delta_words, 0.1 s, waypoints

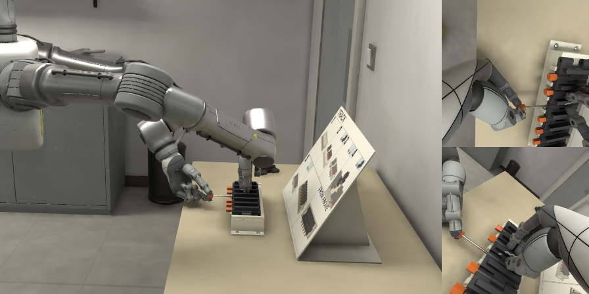R 82 581 1520, 0 100 3, -3 -3 100, 11, tips 16 37 134, 25 65 136, 7 64 135, -11 43 72. L -21 603 1512, 71 27 -65, 4 -94 -34, 0, tips 17 -38 134, 18 -59 135, 7 -48 68, -11 -46 60. Base. Camera 645, 1 30 96, 100 -2 0

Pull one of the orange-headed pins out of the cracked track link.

R right 1 down 1 ccw 1 close 11t501504500i500494500m500495500r500500501 L ccw 1t500501500i500499500m500501500r500501502 B500500500
